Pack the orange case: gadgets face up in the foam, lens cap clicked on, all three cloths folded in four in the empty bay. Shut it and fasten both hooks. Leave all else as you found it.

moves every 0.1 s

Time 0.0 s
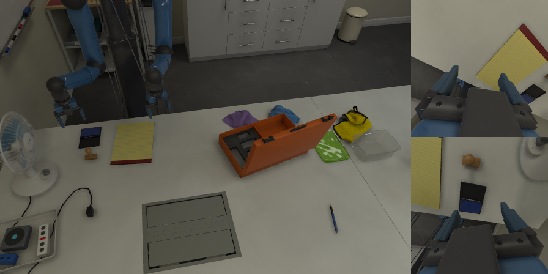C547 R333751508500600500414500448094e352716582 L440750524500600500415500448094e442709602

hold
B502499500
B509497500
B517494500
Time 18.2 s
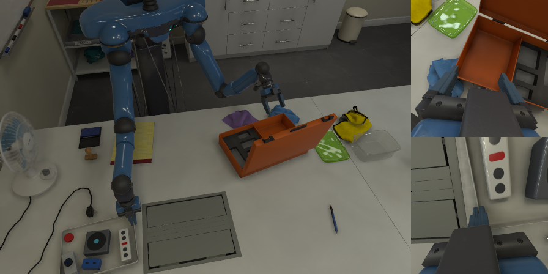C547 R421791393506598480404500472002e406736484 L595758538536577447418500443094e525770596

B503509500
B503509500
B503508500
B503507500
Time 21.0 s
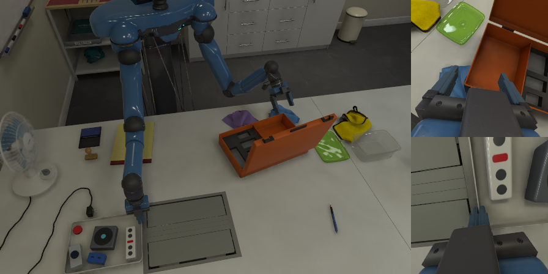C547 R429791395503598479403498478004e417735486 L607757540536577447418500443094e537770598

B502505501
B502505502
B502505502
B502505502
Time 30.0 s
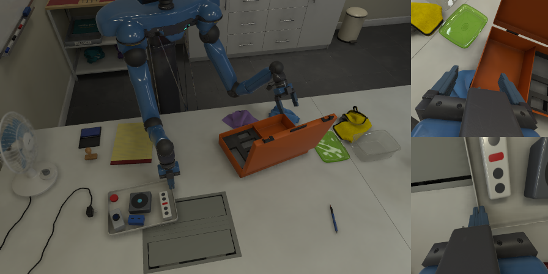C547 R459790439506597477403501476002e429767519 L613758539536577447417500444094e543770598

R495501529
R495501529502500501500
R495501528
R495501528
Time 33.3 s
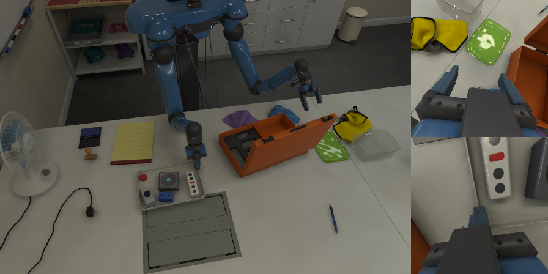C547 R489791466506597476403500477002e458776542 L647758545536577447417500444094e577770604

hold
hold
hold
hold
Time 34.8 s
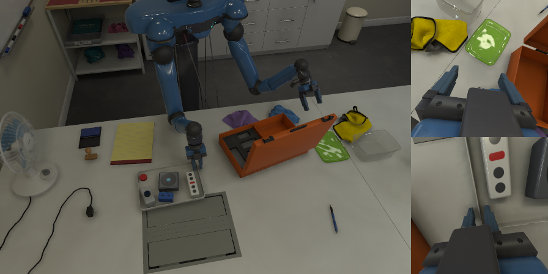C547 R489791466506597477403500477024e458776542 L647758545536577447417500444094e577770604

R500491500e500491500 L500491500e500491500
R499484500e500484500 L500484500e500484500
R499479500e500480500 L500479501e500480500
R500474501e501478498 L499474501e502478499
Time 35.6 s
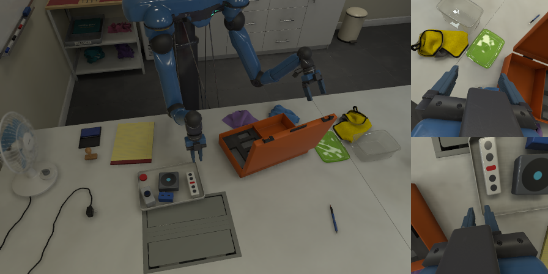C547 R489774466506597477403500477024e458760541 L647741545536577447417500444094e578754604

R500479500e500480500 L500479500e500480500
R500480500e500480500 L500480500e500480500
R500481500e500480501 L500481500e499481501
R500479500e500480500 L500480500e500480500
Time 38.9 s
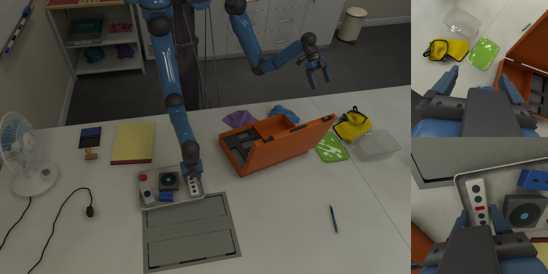C547 R484782441500600500403500475051e461726518 L647721545536577447417500444094e577733604

R499510500
R499511500
R500511500
R500508500500499500500
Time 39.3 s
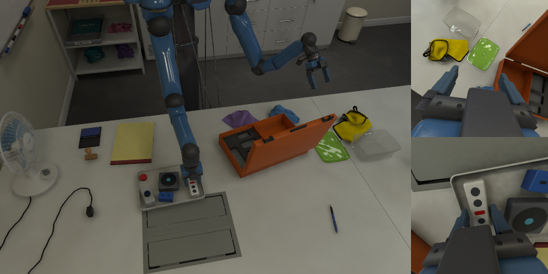C547 R483787441500600500403500475051e461726518 L647721545536577447417500444094e577733604

R500506500
hold
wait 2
R500500500500500500494
hold
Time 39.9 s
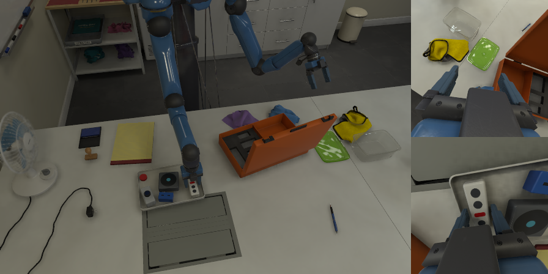C547 R483788441500600500403500474051e461726517 L647721545536577447417500444094e577733604

hold
hold
hold
R500500501500500500494
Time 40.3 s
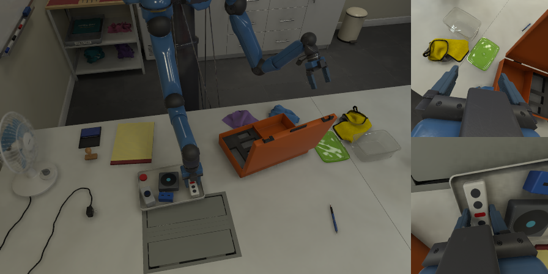C547 R483788441500600500403500474040e461726517 L647721545536577447417500444094e577733604

hold
R500500500500500500494
hold
R500500500500500500494
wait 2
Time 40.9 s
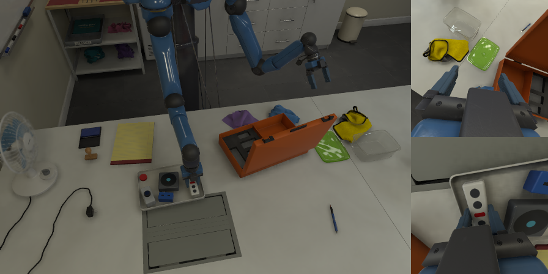C547 R484788441500600500403500474039e461726518 L647721545536577447417500444094e577733604

R500493500
R500486500
R499478500
R500473501
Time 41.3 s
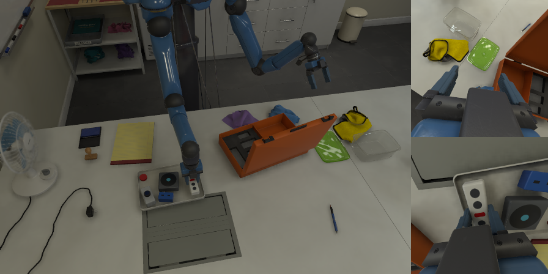C547 R483781441500600500403500474039e461726518 L647721545536577447417500444094e577733604

R507473503
R515477506501499500500
R524482510501498500500
R532487514500498500500
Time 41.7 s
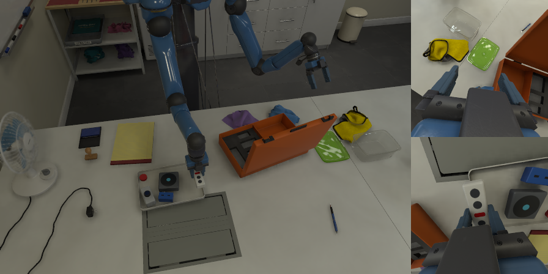C547 R490772443500600500404500473039e464725518 L647721545536577447417500444094e577733604

R536489515500498500500
R537489515500497500500
R536488515500497500500
R535489516500498499500
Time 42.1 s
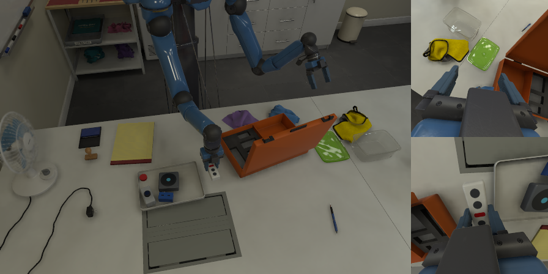C547 R508767451500600500405500469039e471725520 L647721545536577447417500444094e577733604

R535491518500498499500
R533494521500497500500
R531497525500497500500
R530499527500497500500
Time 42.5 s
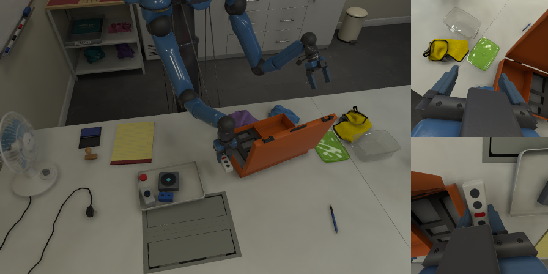C547 R521765460500600500406500466039e477725524 L647721545536577447417500444094e577733604

R530500527
R530500527501498500500
R530500528501497500500
R529501527500497499500
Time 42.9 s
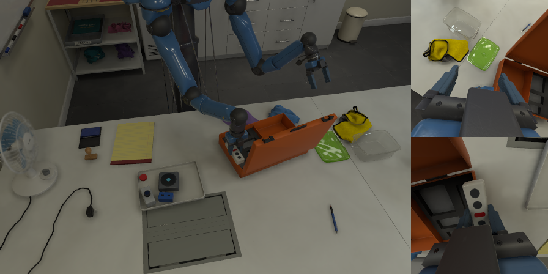C547 R536765473500600500408500461039e483726529 L647721545536577447417500444094e577733604

R522505521500498499500
R515510514
R507515507500499500500
R501517501
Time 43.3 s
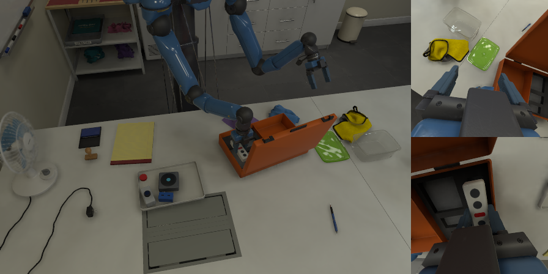C547 R542770479500600500409500460039e485726533 L647721545536577447417500444094e577733604

R500515499
R500510500
R500505501
R500501500
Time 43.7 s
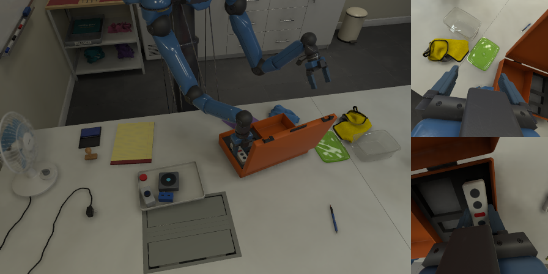C547 R542775478500600500409500460039e485727533 L647721545536577447417500444094e577733604

hold
hold
R499502500
R499505501
R500507501
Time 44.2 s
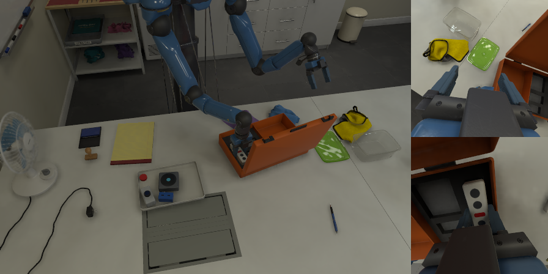C547 R541776478500600500409500460039e484727534 L647721545536577447417500444094e577733604

R500507501
R499506500
R499506500
R500507500
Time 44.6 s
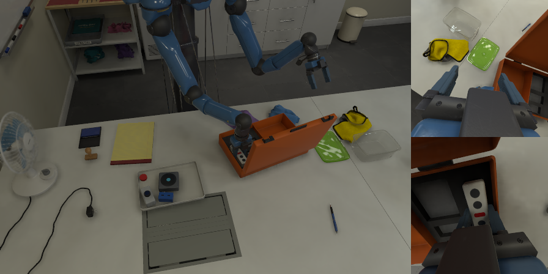C547 R541779478500600500409500460039e484727534 L647721545536577447417500444094e577733604

R500507501
R500505500
R500504500
R500502500
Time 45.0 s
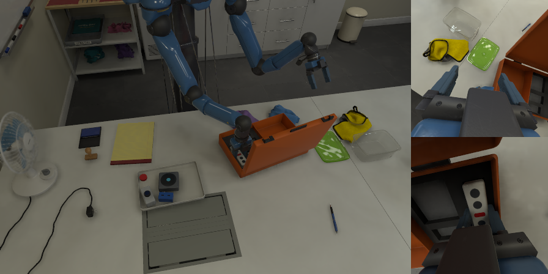C547 R541782478500600500409500460039e484728534 L647721545536577447417500444094e577733604

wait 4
R500500501500500500510
R500500501500500500505
hold
R501499500
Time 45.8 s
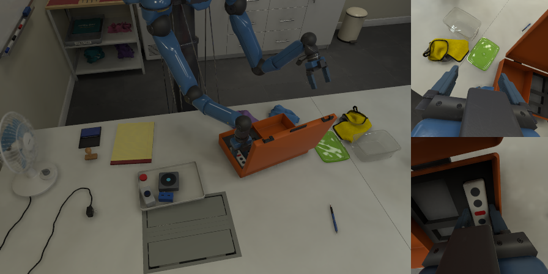C547 R542782479500600500409500459049e484728534 L647721545536577447417500444094e577733604

hold
hold
hold
hold
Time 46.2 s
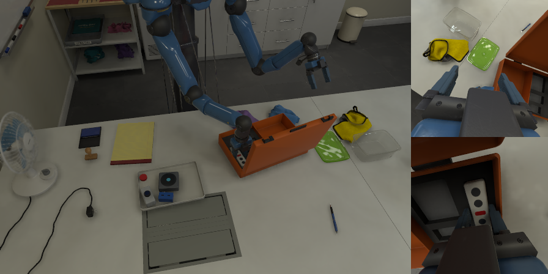C547 R542782479500600500409500460044e484727534 L647721545536577447417500444094e577733604

hold
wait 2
R499493500
R499485500
R500477500
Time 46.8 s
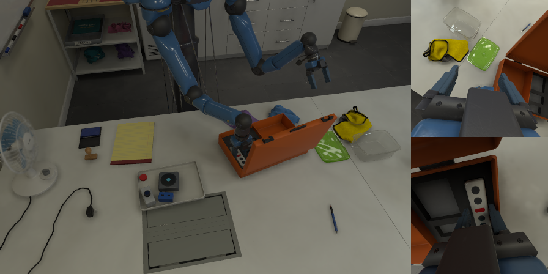C547 R542778479500600500409500460044e484727534 L647721545536577447417500444094e577733604

R499473500500500500508
R494475495500501500500
R488480489500502500517
R478488480500503500500
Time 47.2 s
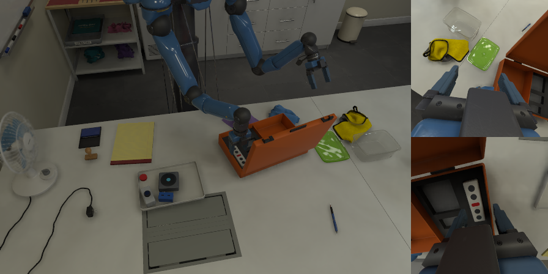C547 R538768475500600500408500461061e484727532 L647721545536577447417500444094e577733604

R470495473500504500509
R467498471501504500500
R467499471500504500509
R467499470500504500500
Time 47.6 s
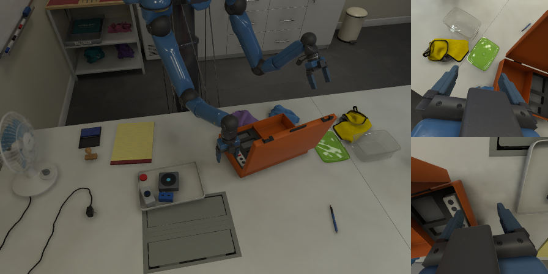C547 R523767462501600500405501467079e479726526 L647721545536577447417500444094e577733604

R466499471500504501503
R464499475500505501500
R463500479500505500500
R460500486499504500500
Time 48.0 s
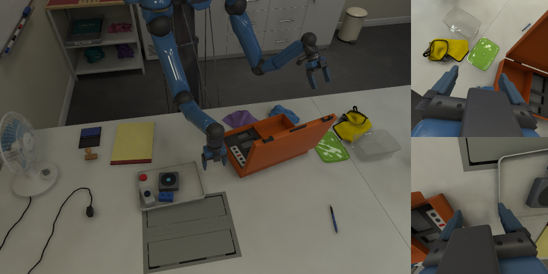C547 R507767451500600500403500474082e472725521 L647721545536577447417500444094e577733604

R457501492499504500505
R456502495500505500500
R456502495500505500500
R456502494500504501500
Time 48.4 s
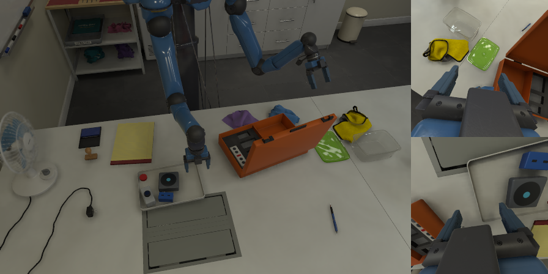C547 R487768449501600500402501481087e463728522 L647721545536577447417500444094e577733604

R456502494500504501505
R456502495500505500500
R456502495500505500500
R457502494500504500500
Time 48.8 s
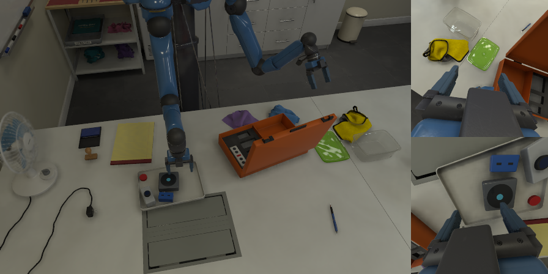C547 R468769446501600500401501488092e455730522 L647721545536577447417500444094e577733604

R458503494500504501500
R467507496500504501500
R479512498
R490516499500501500500
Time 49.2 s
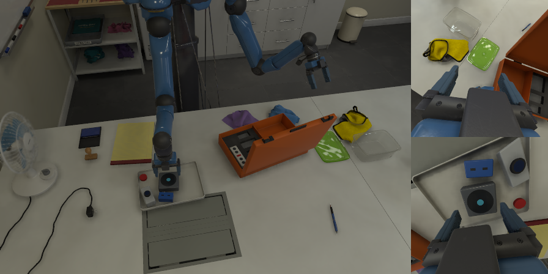C547 R455773444500600500400500492092e449731522 L647721545536577447417500444094e577733604

R497518500
R500516500
R500512500
R500506500
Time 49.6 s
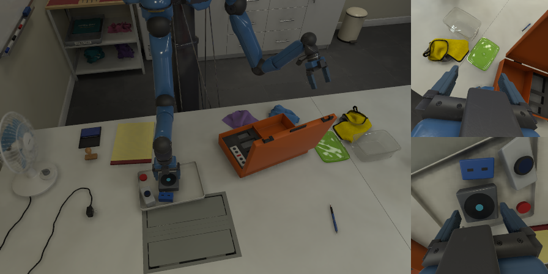C547 R455779444500600500400500493092e449731523 L647721545536577447417500444094e577733604

hold
hold
R501501500500500500494
R501503501
R500504501
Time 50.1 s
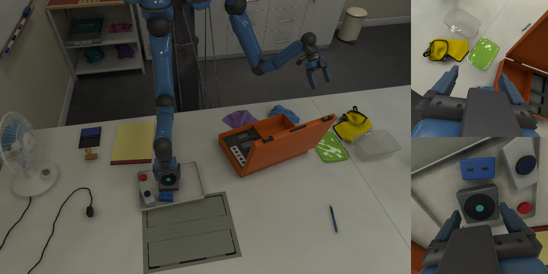C547 R455780444500600500400500493092e449731523 L647721545536577447417500444094e577733604

R500504500500500500510
R500503500
R500503500
R500503500
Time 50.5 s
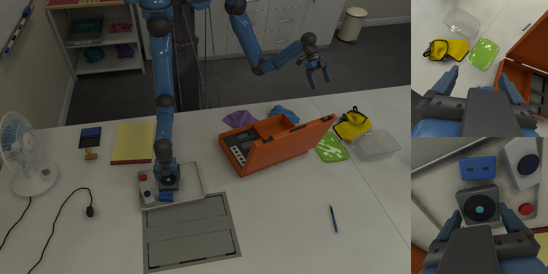C547 R455782444500600500400500493094e449731523 L647721545536577447417500444094e577733604

R500502500
hold
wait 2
R499500500
R499501500
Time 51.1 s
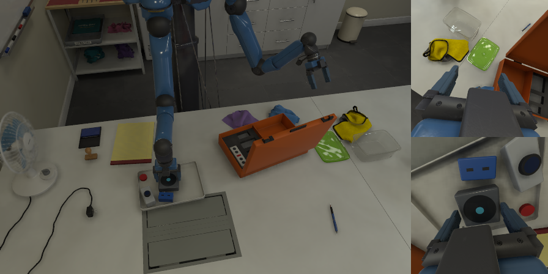C547 R455783444500600500400500493094e449731523 L647721545536577447417500444094e577733604

R500502500
R500503500
R500504501
R500505501
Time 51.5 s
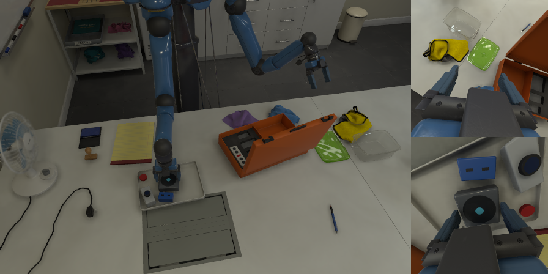C547 R455783444500600500400500493094e449731524 L647721546536577447417500444094e577733604

R500507501
R500509501
R500510501
R500511501
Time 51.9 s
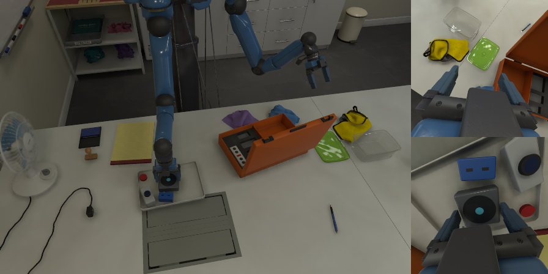C547 R455783444500600499400500493094e449731524 L647721546536577446417500444094e577733604

hold
hold
R500507501
R500503501
R500499501
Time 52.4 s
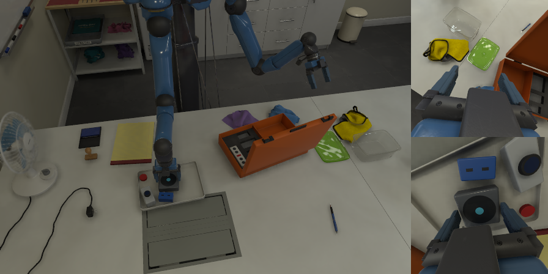C547 R455783444500600499400500493094e449732524 L647722546536577447417500444094e577733604

R500496501
hold
R500497500
hold
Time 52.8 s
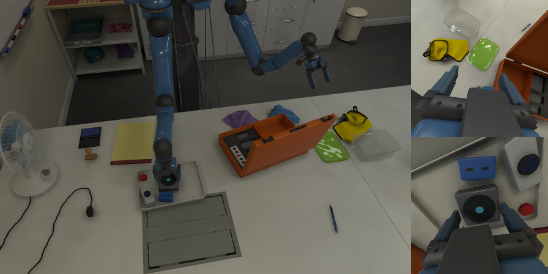C547 R455782444500600500400500493094e449731523 L647721545536577447417500444094e577733604

hold
R501501500500500502500
R502501500499500504500
R501501500499500504500
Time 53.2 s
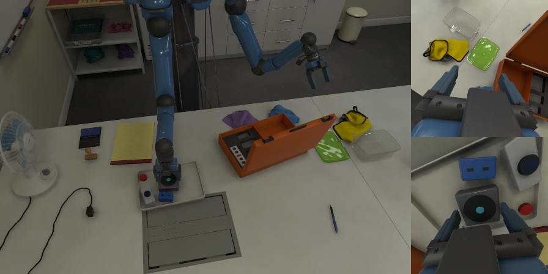C547 R455782444497600500400497493094e450732524 L647721545536577447417500444094e577733604

R501502501
R500503501
hold
R499501500
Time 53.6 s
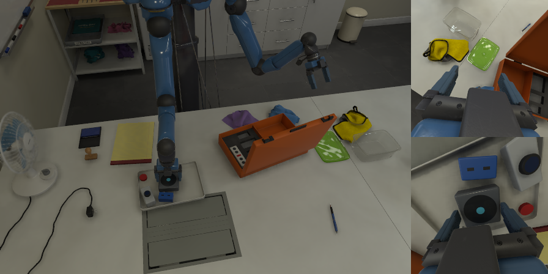C547 R455783444495600499400495493094e450732524 L647721545536577447417500444094e577733604

hold
hold
R499500500
R498500500
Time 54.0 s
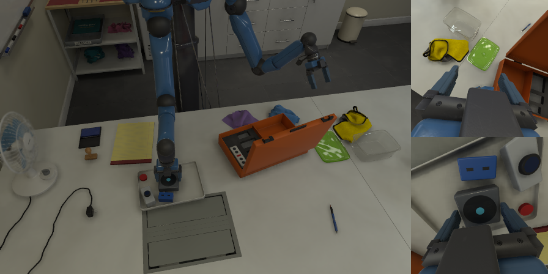C547 R455783444495600500400495493094e450732524 L647721545536577447417500444094e577733604

R498500500
hold
hold
R499500500500500499500
R499501500500500498500
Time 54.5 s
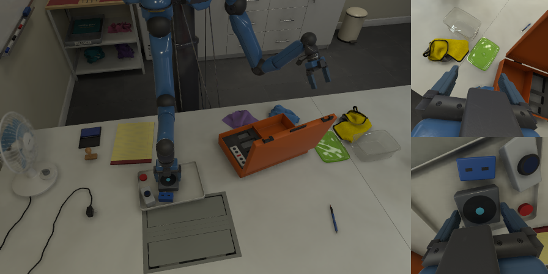C547 R455783444496600500400496493094e450732524 L647721545536577447417500444094e577733604

R500501500500500497500
R500502500
R500504500501500498500
R500506500
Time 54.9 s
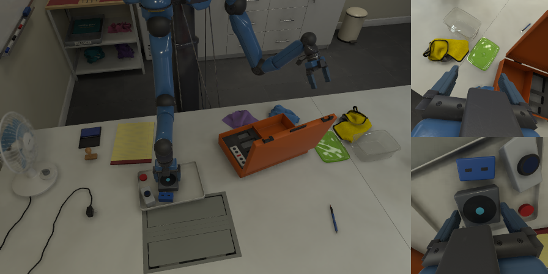C547 R455783444499600499400499493094e449732524 L647721546536577447417500444094e577733604

R500507500
R500509501
hold
hold
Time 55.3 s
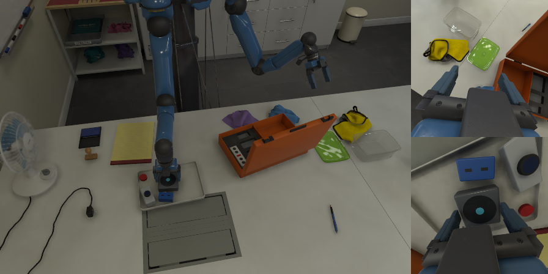C547 R455783444498600499400498493094e449732524 L647721546536577447417500444094e577733604

R500504501
R500499501501499497496
R500491501
R499483500501500499494
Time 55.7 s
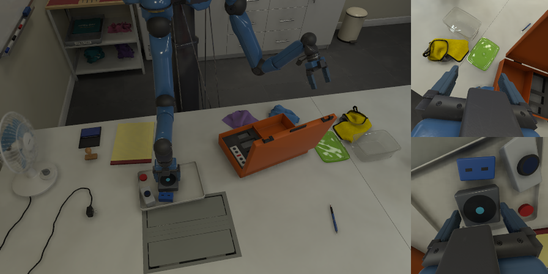C547 R454782444500600500400500492090e449732524 L647722545536577447417500444094e577733604

R496482496500498500494
R491485492500495499500
R482491484500491499494
R475497478499487500500
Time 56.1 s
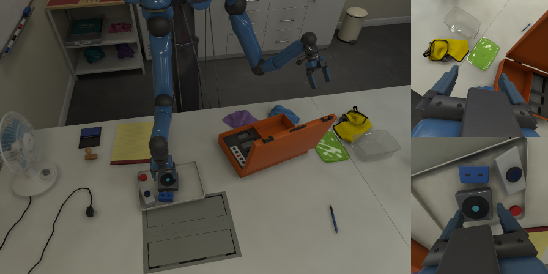C547 R451776442500600500401500487078e447729519 L647721546536577447417500444094e577733604

R471499475498485500494
R472499475499485499500
R474499477499486500494
R477501480499488500500
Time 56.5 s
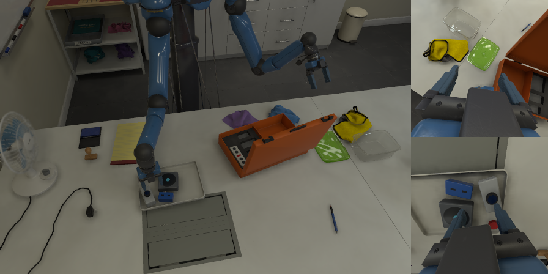C547 R439775430502600498406501465066e442721510 L647721545536577447417500444094e577733604

R484505486500493501494
R491507491501497501500
R495507495501499501496
R498505498501500501500
